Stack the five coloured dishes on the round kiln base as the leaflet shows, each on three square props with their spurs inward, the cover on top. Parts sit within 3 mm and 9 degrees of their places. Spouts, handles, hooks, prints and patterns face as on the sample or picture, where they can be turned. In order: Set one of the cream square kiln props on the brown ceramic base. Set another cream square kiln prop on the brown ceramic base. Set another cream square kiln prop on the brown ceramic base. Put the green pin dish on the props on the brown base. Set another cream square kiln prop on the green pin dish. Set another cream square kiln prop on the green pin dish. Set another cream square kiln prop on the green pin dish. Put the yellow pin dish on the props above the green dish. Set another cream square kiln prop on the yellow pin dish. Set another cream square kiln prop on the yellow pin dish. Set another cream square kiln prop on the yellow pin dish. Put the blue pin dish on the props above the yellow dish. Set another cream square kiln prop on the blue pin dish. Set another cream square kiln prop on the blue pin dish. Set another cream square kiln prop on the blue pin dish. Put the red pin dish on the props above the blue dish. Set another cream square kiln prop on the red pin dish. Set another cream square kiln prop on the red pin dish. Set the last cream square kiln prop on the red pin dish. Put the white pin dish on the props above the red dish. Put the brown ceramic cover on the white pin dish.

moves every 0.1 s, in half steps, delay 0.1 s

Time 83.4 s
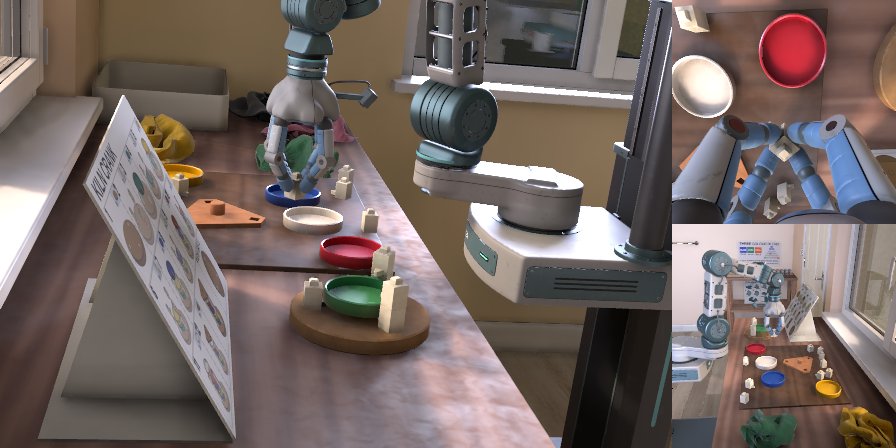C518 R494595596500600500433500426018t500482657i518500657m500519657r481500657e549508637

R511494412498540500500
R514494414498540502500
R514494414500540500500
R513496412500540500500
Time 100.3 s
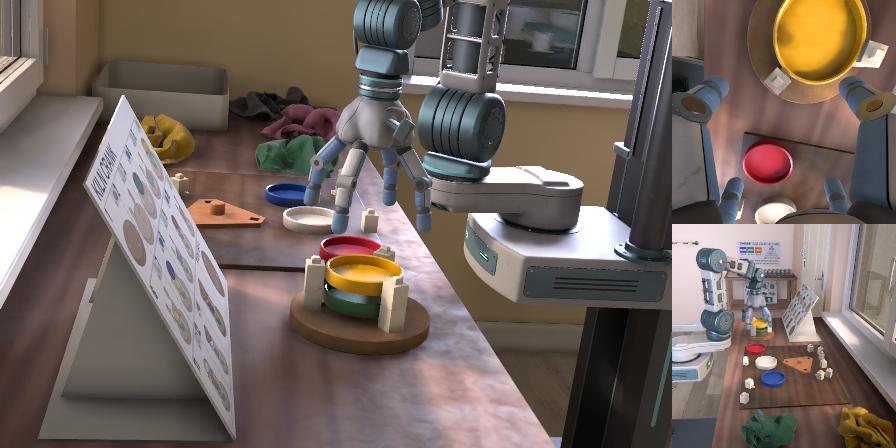C518 R519596571499600499410500544151t500415658i585500658m500584658r415500658e559507627

R495508615t500511500i489500500m500489500r511500500
R495510613t500511500i489500500m500489500r511500500
R495510611t500511500i489500500m500489500r511500500
R495508611502502498500t500511500i489500500m500489500r511500500
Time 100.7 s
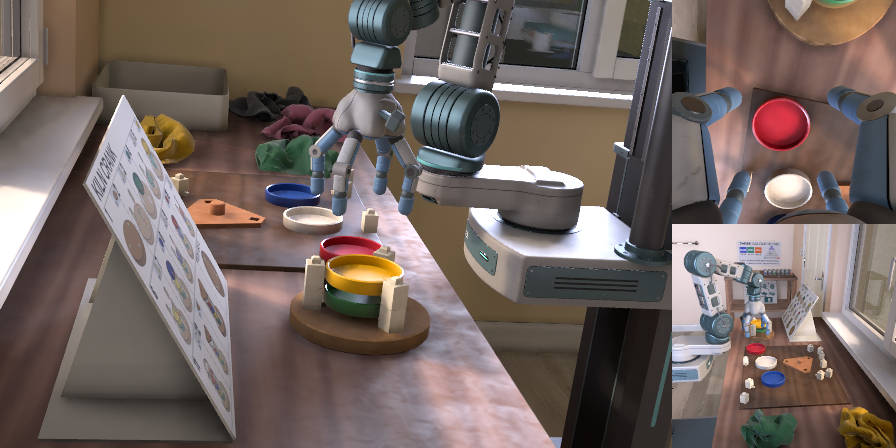C518 R518597594499600499410500544122t500430658i572500658m500570658r429500658e566508644

R497508611t500511500i489500500m500489500r511500500
R495510613t500511500i489500500m500489500r511500500
R495510613t500512500i489500500m500488500r511500500e529502553
R495508613t500512500i488500500m500488500r512500500e520496558
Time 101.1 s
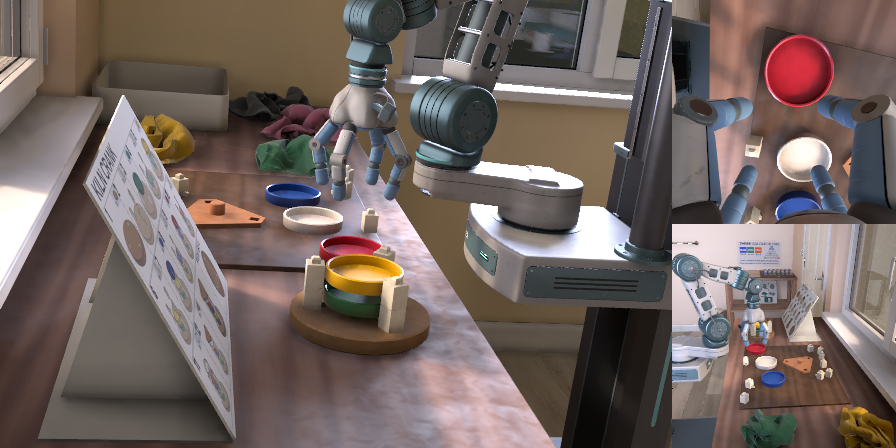C518 R517599618500600499411501545095t500444658i559500658m500558658r442500658e575510655

R495508613502502500500t500512500i488500500m500488500r512500500e517492555
R497508611t500513500i488500500m500487500r513500500e516490545
R495508611t500506500i487500500m500488500r513500500e516488537
R495510613t500506500i494500500m500494500r506500500e514490525
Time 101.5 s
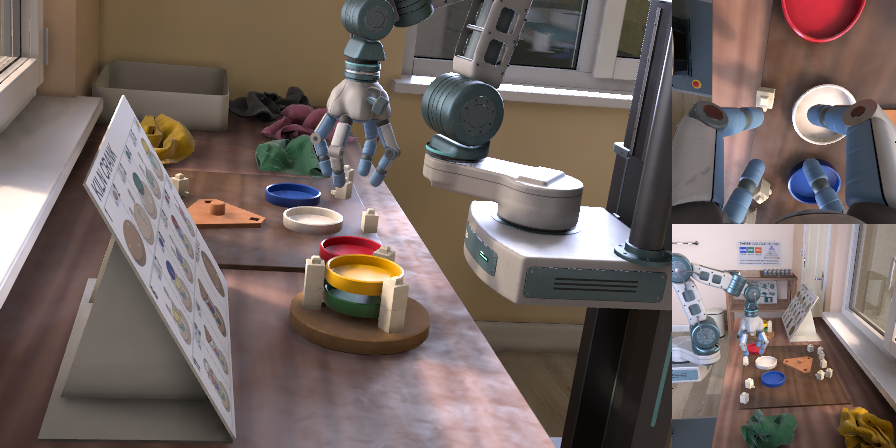C518 R516601639500600500411501545070t500457658i547500658m500545658r454500658e578509666

R495510613i494500500m500496500r505500500e512494515
R495510611t500504499i496500499m500495499r504500499e505496510
R496512601500502502500t500507498i490500497m500490497r510500497e495496509
R496518585t500500499i498500500m500499500r501500500
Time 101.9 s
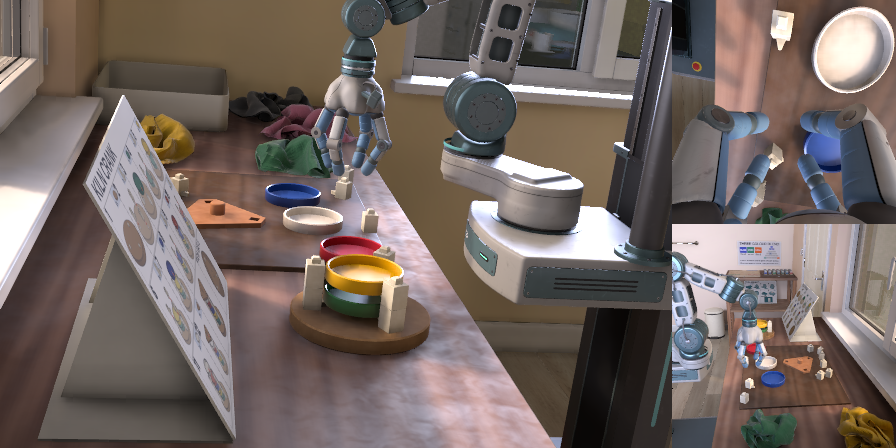C518 R515603665501600499411501545052t500465658i537500658m500536658r464500658e580508669

R498520560t500498500
R500520536t500497501i503500501
R500514516
R500506504502500500500r499500500
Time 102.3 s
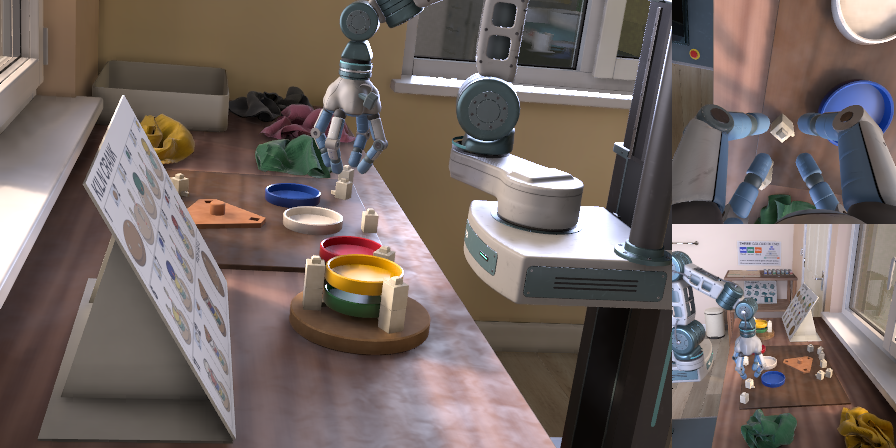C518 R515607678500600499411500546049t500466657i534500657m500533657r466500657e577507671

Rm500501500
hold
R500500500
R500502500t500505500i495500500m500494500r505500500
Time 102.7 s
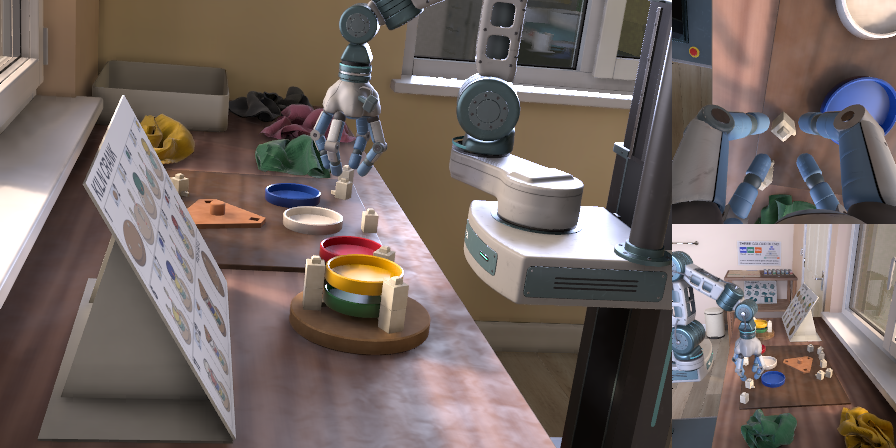C518 R515608679500600500411500546051t500465657i535500657m500535658r465500658e577507671

R500510500m500494500
R500520500500502500500t500505500i495500500r505500500
R502532500t500505500i495500500m500494500r505500500
R502538498t500505500i495500500m500494500r505500500
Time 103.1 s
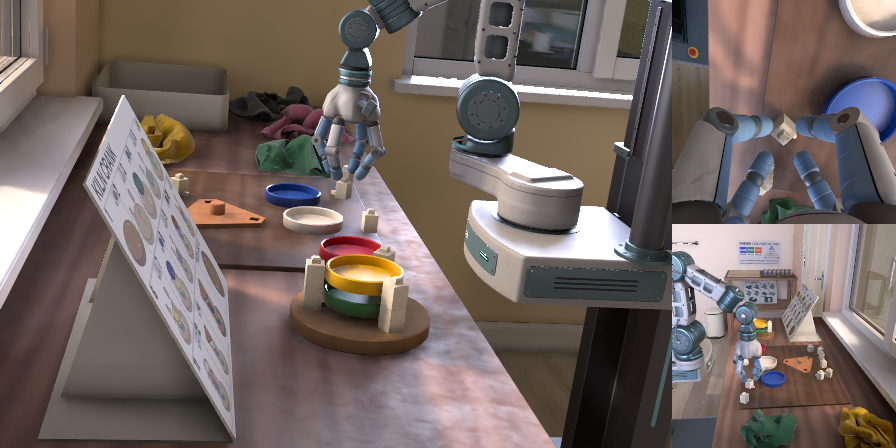C518 R515611679500600500412500547040t500471657i530500657m500529658r470500658e575507671

R502534498t500505500i495500500m500494500r505500500
R500522500t500505500i495500500m500494500r505500500
R500510500t500505500i495500500m500494500r505500500
Rt500505500i495500500m500494500r505500500
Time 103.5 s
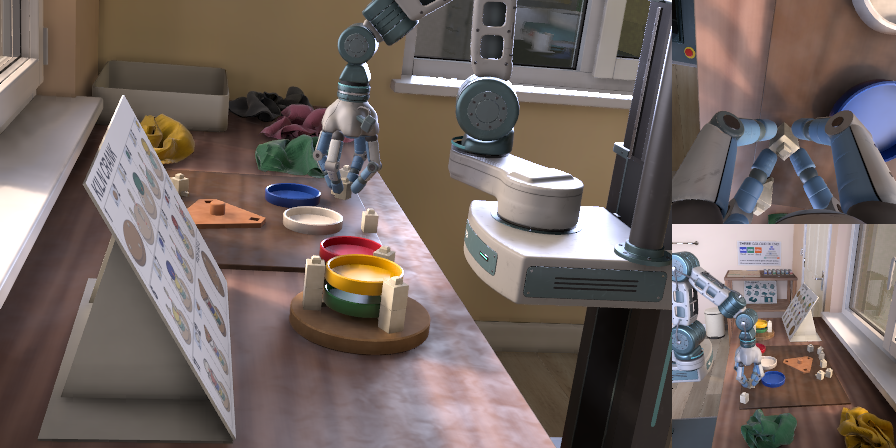C518 R515617679500600500412500547028t500476657i525500657m500523658r475500658e571507672

R500500500t500505500i495500500m500494500r505500500
Rt500501500i495500500m500499500r505500500
Ri495500500r501500500
Rt500504498i497500498m500494497r504500498
Rt500508496i492500495m500487494r510500495
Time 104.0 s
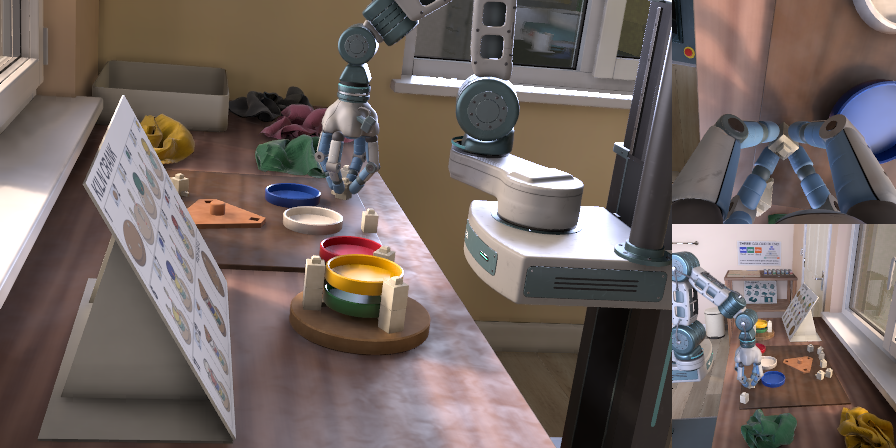C518 R515617679500600500412500547022t500479658i520500658m500520659r480500658e571507672

R500500500t500511495i487500493m500482492r516500492e501502508
R500492500t500511495i485500492m500482491r516500492e507500509
R500480500i486500493e515500505
R500460498e528500499
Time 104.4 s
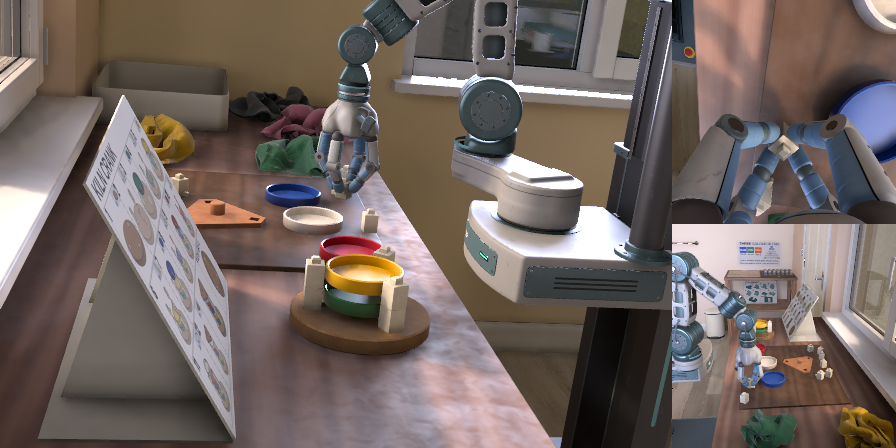C518 R515617679500600500412500547018t500481657i519500657m500518658r481500657e572507673

R499444492e536500496
R503436468500502500500
R504438437
R507452411500504500500
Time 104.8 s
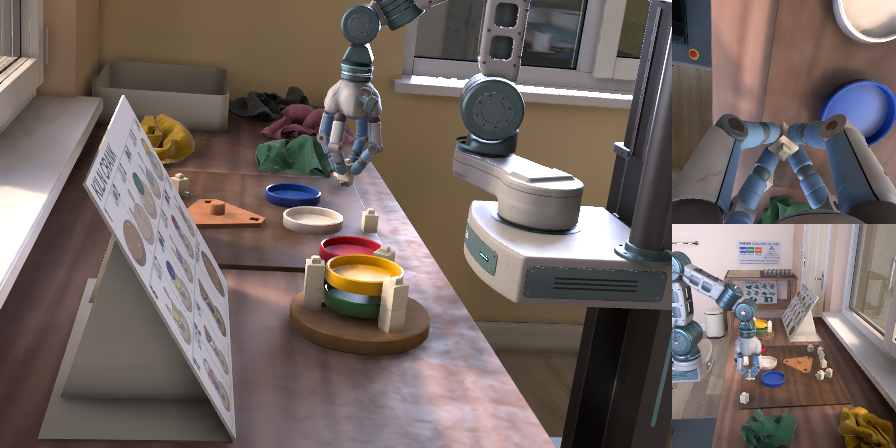C518 R515606677500600500412500547018t500481657i518500657m500518658r481500657e579507672

R508468399500508500500
R510480393500510498500
R509486389500512498500
R509488389498512498500
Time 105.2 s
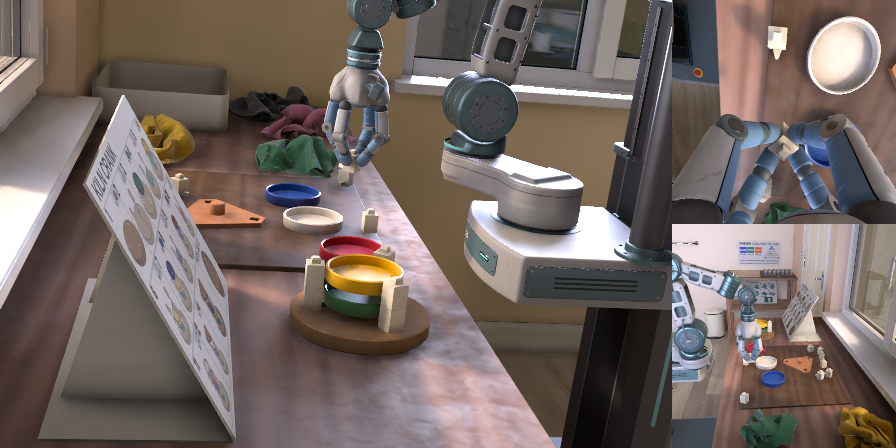C518 R517598657499600501414499551018t500481657i518500657m500518658r481500657e583508671

R509490389498512498500
R509490391498510500500
R509488389498510500500
R511486388498512500500
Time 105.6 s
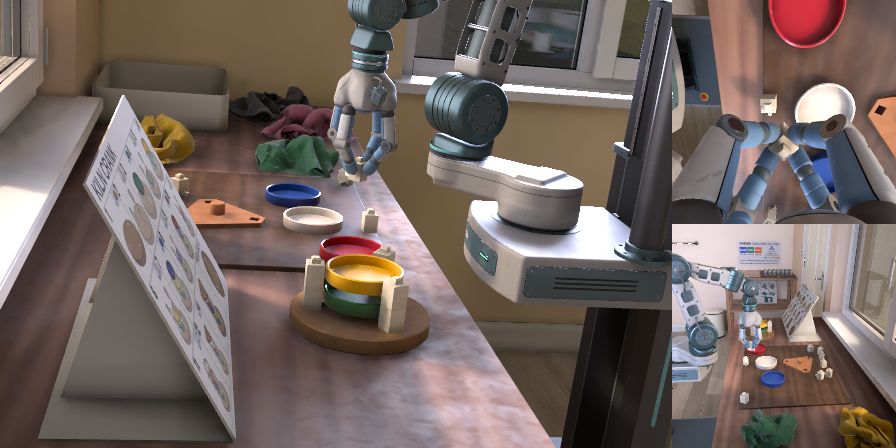C518 R519596636500600501418500558018t500481657i518500657m500518658r481500657e578509669

R509488391500512500500e446492465
R509488391500510500500
R509488391498510498500
R509488389498512498500
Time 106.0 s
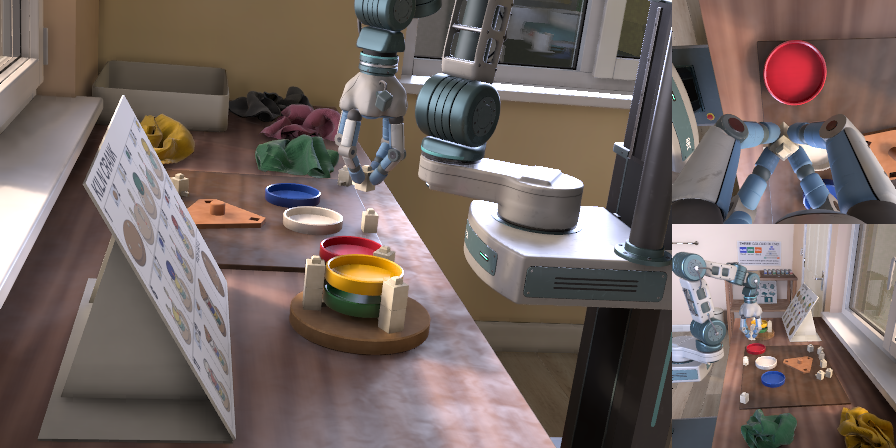C518 R521594613500600501423499564018t500481657i518500657m500518658r481500657e567508661

R509488391498512500500
R509488391498512500500
R509488391498512500500
R509488391498510500500
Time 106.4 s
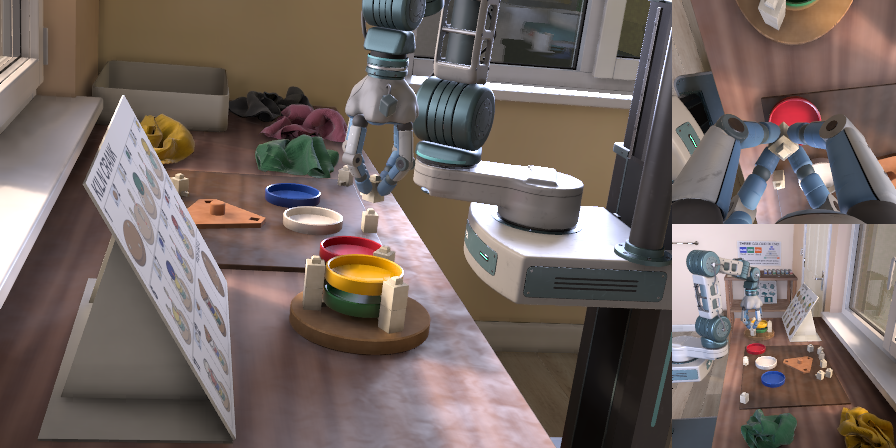C518 R523591590500600501429500570018t500481657i518500657m500518658r481500657e558507646

R509488391498510502500
R509488391500512502500
R509488391500512500500
R509488391498510500500
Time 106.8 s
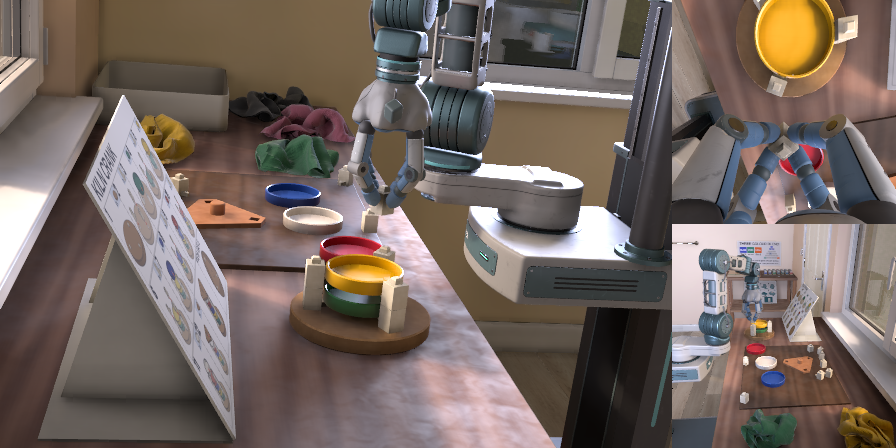C518 R525588564500600501436499577018t500481657i518500657m500518658r481500657e553507628

R509488391498510500500
R510490393498510500500
R510492399498508500500
R508498415
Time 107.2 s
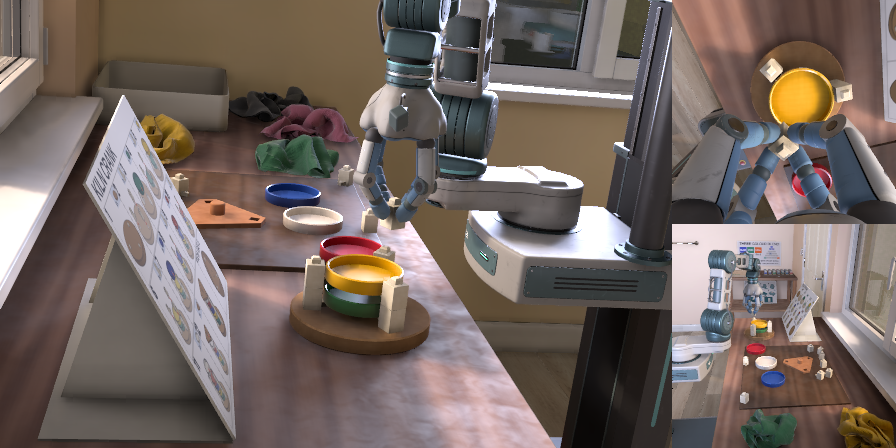C518 R527586540501600501442500582018t500481657i518500657m500518658r481500657e550510608

R505504433
R502510458
R502512478
R501508492
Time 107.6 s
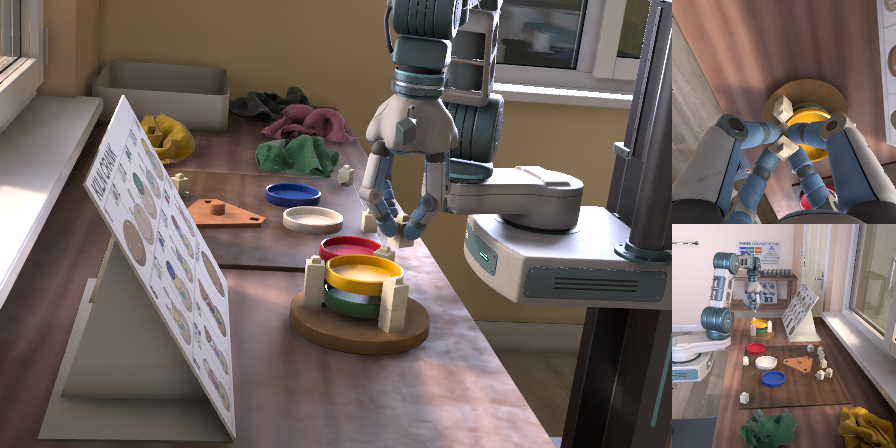C518 R528586526501600500444500583018t500481657i518500657m500518658r481500657e550514594

hold
hold
R500500502
hold
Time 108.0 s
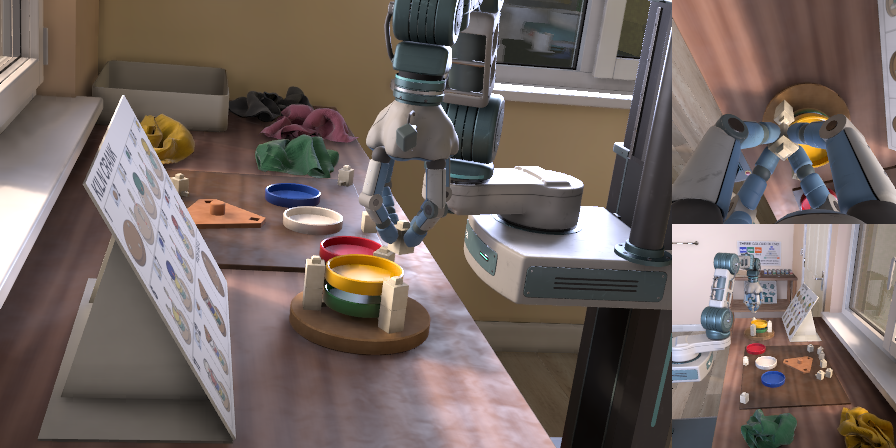C518 R528588525500600500444500583018t500481657i518500657m500518658r481500657e550514593

R500502500
R500508500
R500518500
R498526500
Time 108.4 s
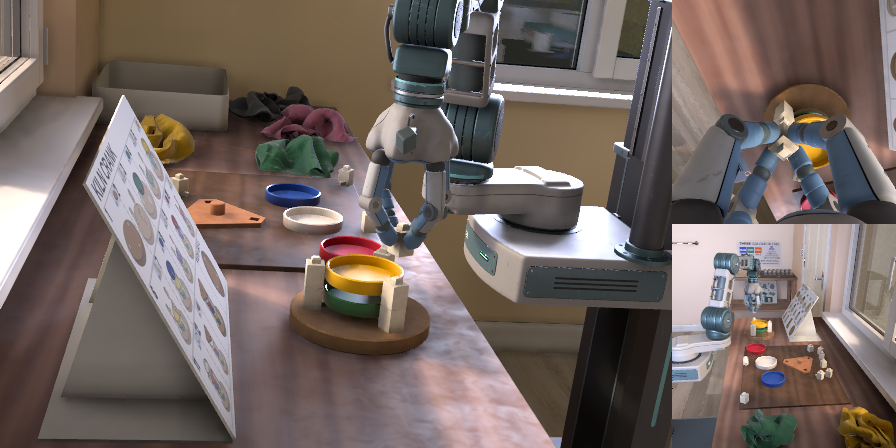C518 R528589525500600500444500583018t500481657i518500657m500518658r481500657e549514593

R498530500
R500530502
R500524500
R500518500
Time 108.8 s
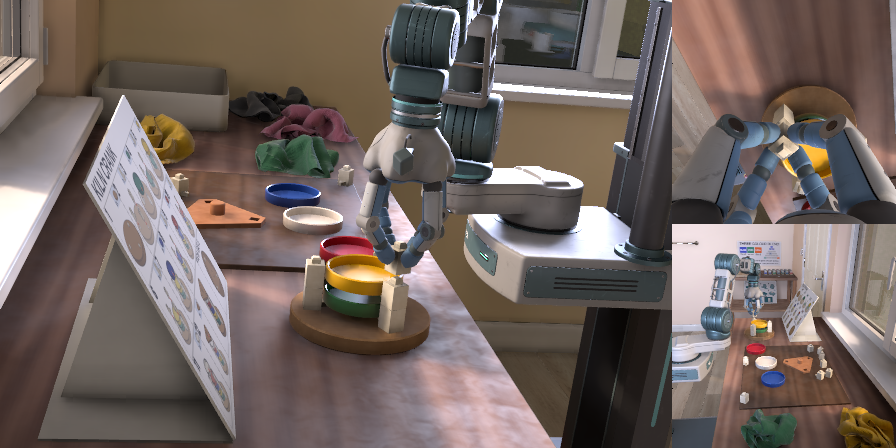C518 R528595525500600500443500582018t500481657i518500657m500518658r481500657e549515592

R500514500
R500512502
R500508500
R500504500
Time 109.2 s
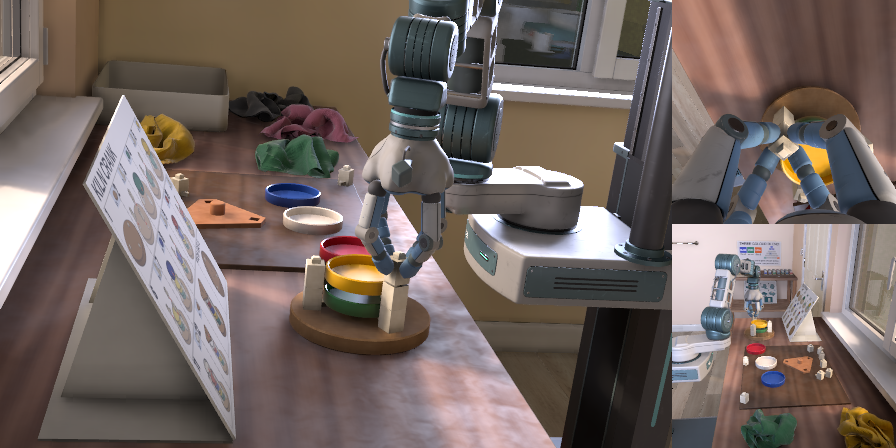C518 R528598525500600500443500583018t500481657i518500657m500518658r481500657e549515592

hold
hold
Rt500505498i493500497m500491496r508500496
R500496500t500501500i499500500m500501500r499500500
R500488500t500498500i502500500m500502500r498500500
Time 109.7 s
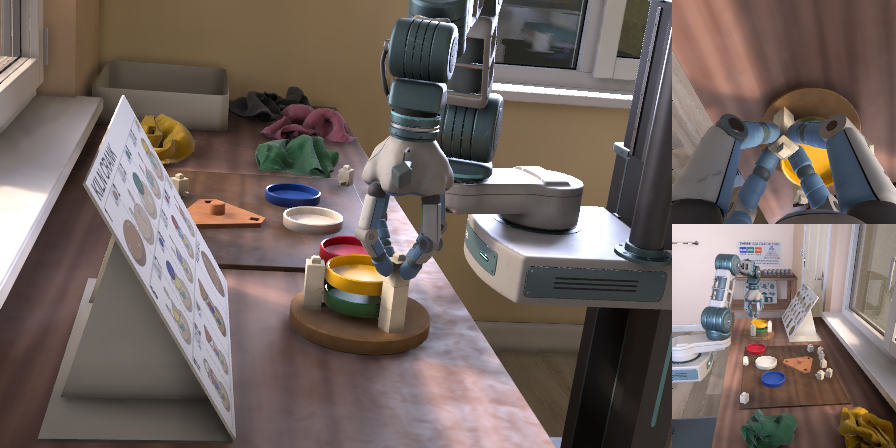C518 R528598525500600500444500583019t500481657i519500657m500518658r481500657e549515592

R498478502t500496500i504500500m500504500r496500500
R495460507t500489499i511500499m500512499r490500499
R488448517t500485500i515500500m500516499r486500500
R470456545t500489500i512500500m500512499r489500500
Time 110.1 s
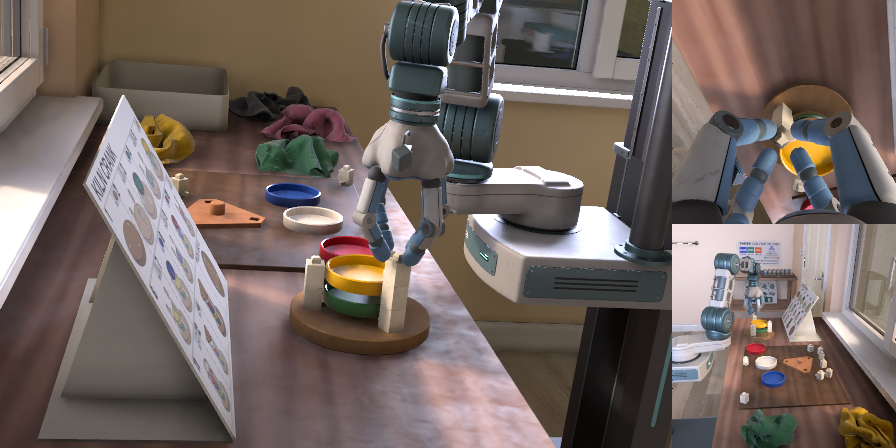C518 R528594525500600500444500583029t500476657i523500657m500523658r476500657e549514593

R453474573502496500500
R443494590502492500500
R439508592500490500500
R439514592500490500500
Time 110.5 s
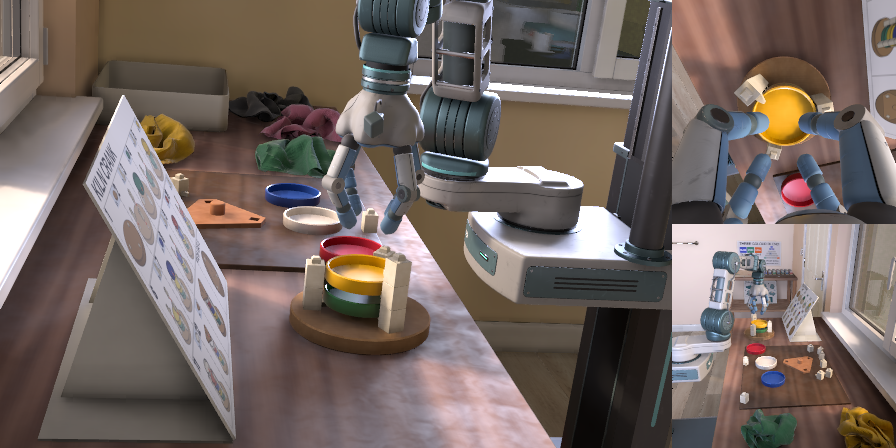C518 R519588538500600500441500581052t500465657i535500657m500535657r465500657e547512604

R437516595500488500500e484498562
R435516591502488500500e481500556
R430516587502488500500
R426518582500488500500
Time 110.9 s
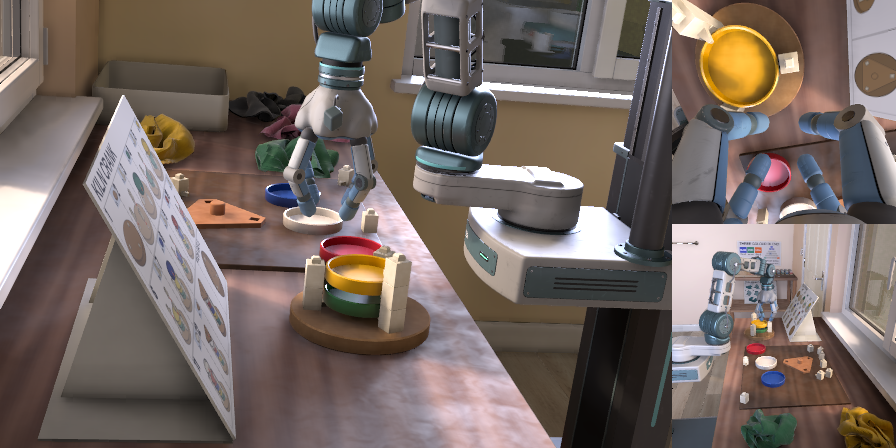C518 R506591558500600500435500576052t500465657i535500657m500535657r465500657e544511617

R421518578500488500500
R417516575500488502500
R412516567500488502500
R410518561500488500500
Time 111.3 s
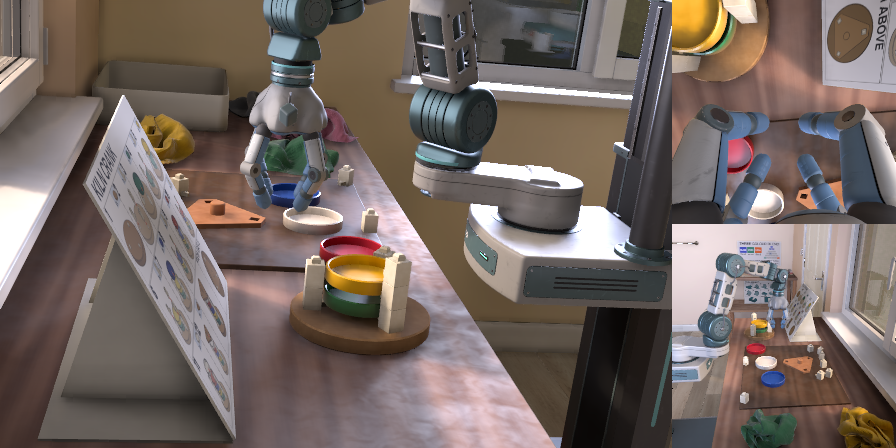C518 R487595576500600500427500568052t500465657i535500657m500535657r465500657e539512624

R405518558500488500500
R403518554500488502500
R400516548500490502500
R398516544500490502500
